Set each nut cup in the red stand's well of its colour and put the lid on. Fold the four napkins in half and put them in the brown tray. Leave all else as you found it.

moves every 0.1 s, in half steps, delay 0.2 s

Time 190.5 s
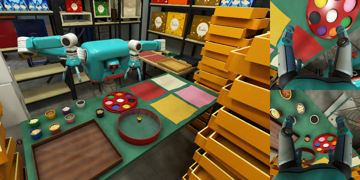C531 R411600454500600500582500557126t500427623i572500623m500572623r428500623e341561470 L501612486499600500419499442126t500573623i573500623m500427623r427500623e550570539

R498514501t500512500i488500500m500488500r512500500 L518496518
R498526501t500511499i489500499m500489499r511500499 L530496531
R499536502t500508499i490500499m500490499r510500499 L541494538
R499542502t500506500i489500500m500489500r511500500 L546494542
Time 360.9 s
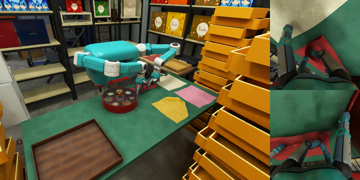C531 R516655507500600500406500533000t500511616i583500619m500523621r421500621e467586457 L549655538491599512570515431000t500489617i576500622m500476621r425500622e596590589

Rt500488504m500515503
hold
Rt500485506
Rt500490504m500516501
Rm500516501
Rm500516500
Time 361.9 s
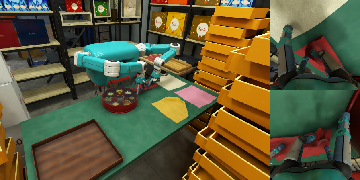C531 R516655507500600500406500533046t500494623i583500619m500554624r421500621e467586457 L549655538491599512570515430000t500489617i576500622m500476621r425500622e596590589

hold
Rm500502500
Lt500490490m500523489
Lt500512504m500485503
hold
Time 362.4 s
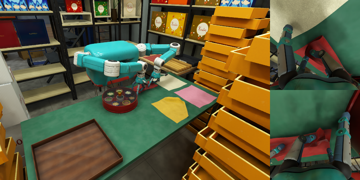C531 R516655507500600500406500533057t500494623i583500619m500564623r421500621e467586457 L549655538491599512570515430000t500489617i576500622m500476621r425500622e596590589

Lt500515506
Lt500510504m500484502
Lm500484501
Lm500484500
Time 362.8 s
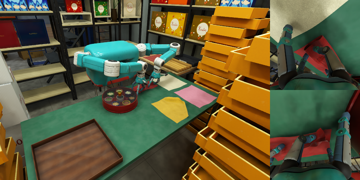C531 R516655507500600500406500533057t500494623i583500619m500565623r421500621e467586457 L549655538491599512570515430026t500503622i576500622m500463624r425500622e596590589

Lm500484498
Lm500487498
Lm500490499
Lm500493500
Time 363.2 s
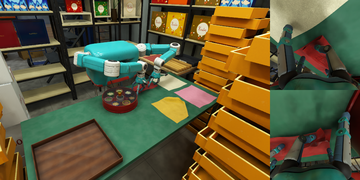C531 R516655507500600500406500533057t500494623i583500619m500565623r421500621e467586457 L549655538491599512570515430049t500506623i576500622m500444624r425500622e596590589

hold
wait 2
R500498500 L499498498
R501498496 L503498495 B498500500
R504498493 L506498492 B495500500
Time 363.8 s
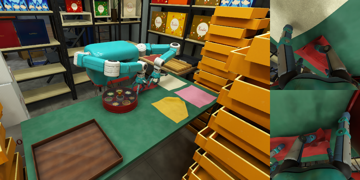C531 R516655507500600500406500533057t500494623i583500619m500565623r421500621e467586457 L549655538491599512570515430058t500506623i576500622m500435623r425500622e596590589

R507496489 L506496492 B493500500
R511496488 L509496487 B491500500
R512498484 L511498482 B490500500
R513498481 L513498481 B488500500
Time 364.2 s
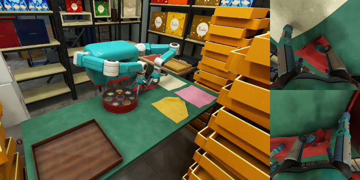C531 R516655507500600500406500533057t500494623i583500619m500565623r421500621e466586458 L549655538491599512570515430058t500506623i576500622m500435623r425500622e595590590

R516496478 L515498479 B486500500
R516496478 L516496478 B485500500
R516496476 L516496476 B485500500
R518498476 L516498476 B484500500
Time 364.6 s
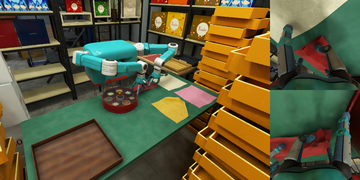C531 R517655507500600500406500533057t500494623i583500619m500565623r421500621e462587462 L549655537491599512570515430058t500506623i576500622m500435623r425500622e592591592

R518498476 L518498476 B484500500
R516496478 L516496478 B485500500
R516496476 L516498476 B485500500
R515498479 L515498479 B486500500
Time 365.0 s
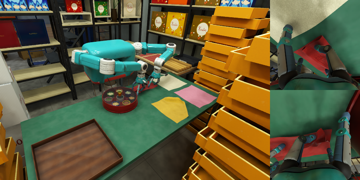C531 R516655507500600500406500533057t500494623i583500619m500565623r421500621e458588467 L549655538491599512570515430058t500506623i576500622m500435623r425500622e588591594

R514498483 L513498481 B488500500
R511498486 L510498484 B490500500
R509498487 L509498487 B491500500
R506496492 L506496492 B494500500
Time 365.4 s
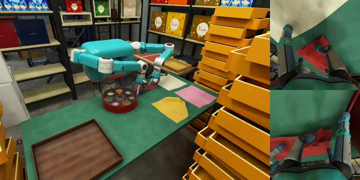C531 R516655507500600500406500533057t500494623i583500619m500565623r421500621e455588472 L549655538491599512570515430058t500506623i576500622m500435623r425500622e585592596

R503496497 L503496497 B496500500
L503498497
R500498500 L500498500
hold
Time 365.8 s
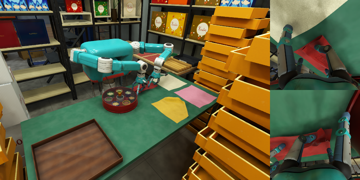C531 R516655507500600500406500533057t500494623i583500619m500565623r421500621e454588474 L549655538491599512570515430058t500506623i576500622m500435623r425500622e583592597

hold
hold
R498498501500498500500 L499500502
R500498500502496501500 L497502503
R500500500502492501500 L495504506
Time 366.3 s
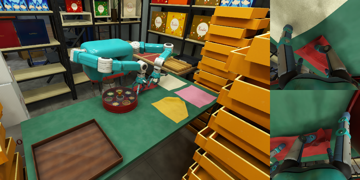C531 R516655507500600500405500533057t500494623i583500619m500565623r421500621e453588474 L549655538491599512570515430058t500506623i576500622m500435623r425500622e583593597

R500500500502488501500 L493504511
R500500500502488501500 L490502516
R500500500502488501500 L488498516
R499502498503486503500 L488496514
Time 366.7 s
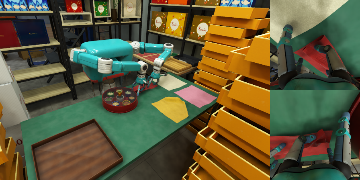C531 R516656507499600502404498526057t500494623i583500619m500565623r421500621e453589474 L548657539491599512570515430058t500506623i576500622m500435623r425500622e583593598

R498502499505486503500 L489496514
R492500507502490501500 L490498516
R484500517 L488498516
R480500525500498500500 L488498516
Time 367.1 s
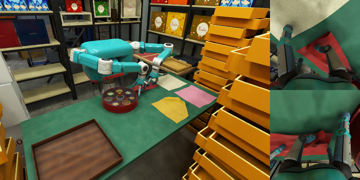C531 R516657507497600505402496517057t500494623i583500619m500565623r421500621e454591474 L545657542491599512570514430058t500506623i576500622m500435623r425500622e583593600

R477498528 L488498516
R475498528 L488496516
R475498528 L488496516
R480498525 L489498514
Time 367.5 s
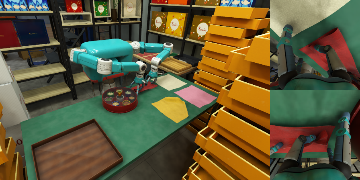C531 R512657512497600505401496515057t500494623i583500619m500565623r421500621e453590473 L543657545491599512570514430058t500506623i576500622m500435623r425500622e583593602

R483496520 L493498511
R488496514 L496498507
R492498509 L497498505
R497498505
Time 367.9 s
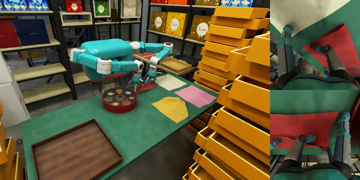C531 R508657517497600505401496515057t500494623i583500619m500565623r421500621e452590473 L541657548491599512570515430058t500506623i576500622m500435623r425500622e583592603

hold
L498496501
hold
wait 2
R497498505 L497498503
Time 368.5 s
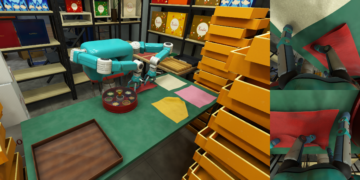C531 R508657517497600505401496515057t500494623i583500619m500565623r421500621e452590473 L541657548491599512570515430058t500506623i576500622m500435623r425500622e583592603

R497498509 L493498506
R496498516 L491498511
R498496520 L489498514
R498496521 L488498514
R496498522 L488496514
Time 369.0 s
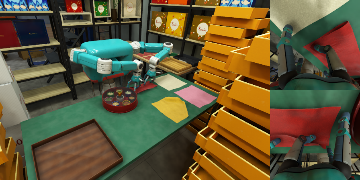C531 R507657519497600505401496515057t500494623i583500619m500565623r421500621e453590473 L540657549491599512570515430058t500506623i576500622m500435623r425500622e583592604

R496498522 L486496517
R496498522 L486498517
R495498525 L488498514502500501500
R495498525 L488498514
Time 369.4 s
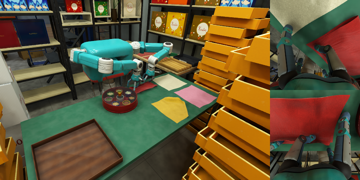C531 R507657523497600505401496515057t500494623i583500619m500565623r421500621e454590475 L537657552491599512570514430058t500506623i576500622m500435623r425500622e583592605

R492496523 L486496517503500503500
R492496521 L488496516503500503500
R492498521 L488496514505500503500
R492498521 L488494514
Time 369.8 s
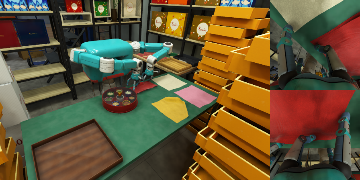C531 R506657528497600505401496515057t500494623i583500619m500565623r421500621e456589477 L535657555490599514570517431058t500506623i576500622m500435623r425500622e583592606

R493492517 L491488511
R494484514 L495482506
R495480510 L499480502
R495478506 L499480502
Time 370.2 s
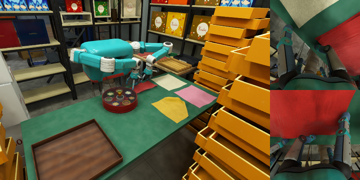C531 R504656532497600505401496515057t500494623i583500619m500565623r421500621e457589479 L533656558489598516570519431058t500506623i576500622m500435623r425500622e583592606

R497478503 L499480502
R497482503 L498484501
R497488503 L498488501
R499492502
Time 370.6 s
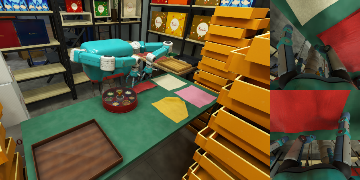C531 R504652534497600505401496515057t500494623i583500619m500565623r421500621e457587479 L532652558489598516570519431058t500506623i576500622m500435623r425500622e583589607

R499494502
L499496502
hold
hold
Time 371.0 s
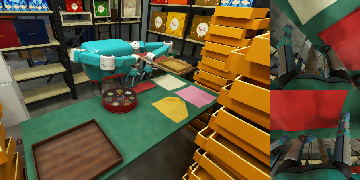C531 R503651534497600505401496515057t500494623i583500619m500565623r421500621e457586479 L532651558489598516570519431058t500506623i576500622m500435623r425500622e583589607

R501496498500496500500t500490502i514500489m500496500r483500488 L506490500t500511502i516500490m500528500r484500490
R502494493500490500500t500472500m500488500 L515482500t500526500
R501492489498484499500i511500491 L523470499498500499500r486500491
R502490487498480499500m500489500 L529462500495500497500t500519499i509500493r492500494
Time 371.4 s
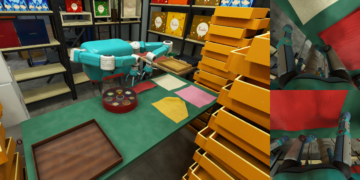C531 R503651534497600505401496514059t500491623i585500617m500564623r417500619e457586479 L533650558489598516570519431054t500509623i579500620m500441624r421500620e583588607

R503488482498478499500m500488500r498500498 L535458498495500497500i506500495
R504488480497476497500m500488500 L541460496497500497500i505500496r497500498
R504488480497474497500m500488500 L545464491497500497500
R503488482499476498500m500496500 L547470488495500497500r498500499
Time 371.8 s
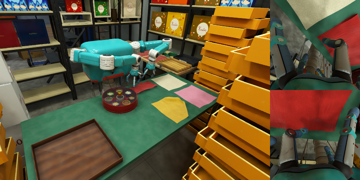C531 R504649531497600503400497500069t500466623i593500611m500550623r404500609e456585478 L539643558490599513570516431059t500535623i594500610m500462623r407500611e582583613

R504490480499476498500t500508498i502500498m500490498r501500501 L549476483494500495500
R504492478497476497500t500499500i503500497m500497500r499500500 L551480481494500495500r499500499
R503496476497474497500t500500501m500497500 L552482480494500495500e497492503
R503498476498474499500t500496501i502500498m500498501 L552484480e499490502
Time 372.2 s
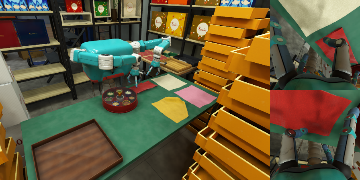C531 R505647526499600501402499482058t500468622i593500611m500539623r404500609e454584476 L549637555493599510570512430060t500537623i597500608m500463623r404500609e580580617

R503500476500476500500m500498500 L552484480496500495500r498500498
R505502474500476500500i502500498 L552484480494500495500
R505504474500474500500i502500498 L551484481494500495500
R503506474500476500500i502500498 L551484481494500495500
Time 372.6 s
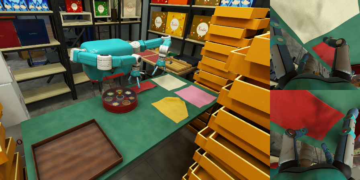C531 R506647521500600500407500464055t500466623i592500612m500535623r405500609e453584474 L561633550495600507571508430060t500537623i597500608m500463623r406500610e580578618

R503506476500480500500 L552484478494500495500
R503504482500482500500 L551484481495500497500
R501500489500488500500i504500497 L543486483495500497500
R500498494500492500500 L534488488
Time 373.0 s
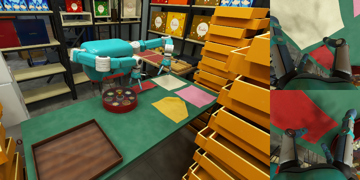C531 R507649515500600500414500448055t500466623i590500614m500535623r405500610e451585471 L572631546498600503571503430060t500537623i597500608m500463623r405500610e580578617

L524490491497500497500
R500498500i503500497 L515492495
Ri503500497 L506494498
Ri503500497
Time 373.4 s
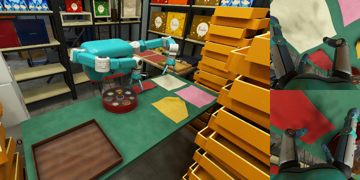C531 R507649513500600500418500442055t500466623i593500611m500535623r405500610e450586470 L580628543500600500571501430060t500537623i597500608m500463623r405500610e581579615

hold
hold
R498502501
R498508501
R499514502
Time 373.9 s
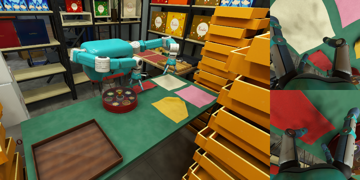C531 R507649513500600500418500442055t500466623i593500611m500535623r405500610e450586470 L581628542500600500571500429060t500537623i597500608m500463623r405500610e581579615

R499516502
R499518502
R499518502
R499516502
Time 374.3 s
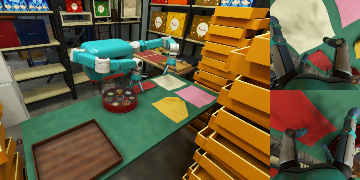C531 R507652513500600500418500442055t500466623i593500611m500535623r405500610e450587470 L581628542500600500571500429060t500537623i597500608m500463623r405500610e581579615

R498514501
R498512501
R498510501
R501506502
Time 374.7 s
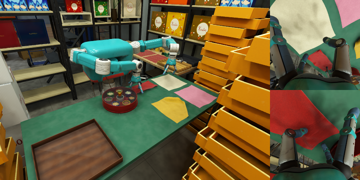C531 R507656513500600500418500442055t500466623i593500611m500535623r405500610e450590471 L581628542500600500571500430060t500537623i597500608m500463623r405500610e581579615

R501502502
R498502501
hold
Rt500498501
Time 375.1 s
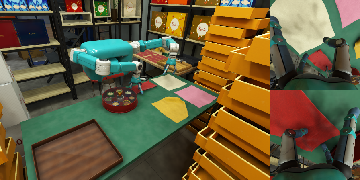C531 R507658513500600500418500442054t500467623i593500611m500535623r405500610e451591471 L581628542500600500571500430060t500537623i597500608m500463623r405500610e581579615

hold
Rt500503501m500496500
Rt500504500
Rt500504500m500496500
Rt500505500m500496500
Rm500496500
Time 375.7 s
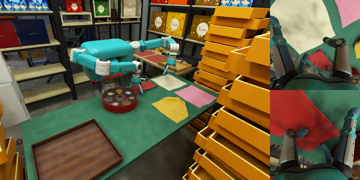C531 R507658513501600500418501442050t500468623i593500611m500532623r405500610e450591470 L581628542500600500571500430060t500537623i597500608m500463623r405500610e581579615

Rt500501500m500496500
Rt500499500m500496500
Rm500496500
Rm500496500
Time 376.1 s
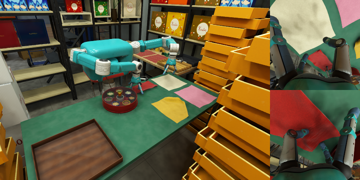C531 R507658514501600501418501442044t500469623i593500611m500527623r405500610e450591470 L581628542500600500571500430060t500537623i597500608m500463623r405500610e581579615

Rm500496500
Rm500495500
Rm500495500
Rm500495500
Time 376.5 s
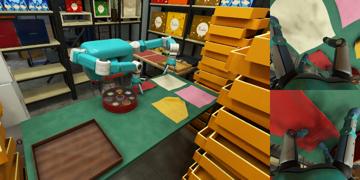C531 R507658513501600500418501442041t500469623i593500611m500524623r405500610e450591470 L581628542500600500571500430060t500537623i597500608m500463623r405500610e581579615

Rm500495500
Rm500494500
hold
Rm500493499
Rm500493499
Rm500492499
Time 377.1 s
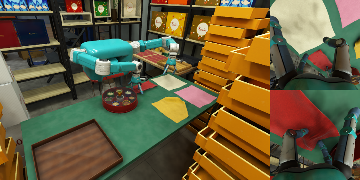C531 R507658513500600500418500442037t500468623i594500611m500519624r405500610e450591471 L581628542500600500571500430060t500537623i597500608m500463623r405500610e581579615

hold
Rm500492499
Rm500491499
Rt500501500m500495498
Rt500513496i501500499m500480489r501500500
Rt500523490i499500501m500467476r503500502
Rt500527486i496500503m500465470r505500504
Rt500518490i495500504m500478481r504500503
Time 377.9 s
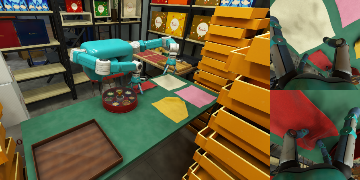C531 R507658513500600500418500442027t500471623i594500611m500512623r405500610e451591471 L581628542500600500571500430060t500537623i597500608m500463623r405500610e581579615

Rt500515492i495500504m500483486r503500502
Ri494500504r502500501
Rt500517490i496500503m500481484r501500500
Rt500519489m500480483
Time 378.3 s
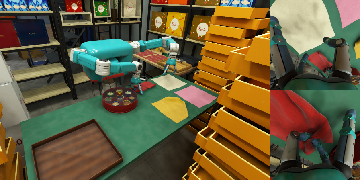C531 R507659513500600500418500442000t500483619i589500615m500495613r414500617e451591471 L581628542500600500571500430060t500537623i597500608m500463623r405500610e581579615

Rt500521489i498500501m500479483
Rt500522488i499500500m500478482r497500498
Rt500523487m500477480
Rt500525485i497500502m500473480
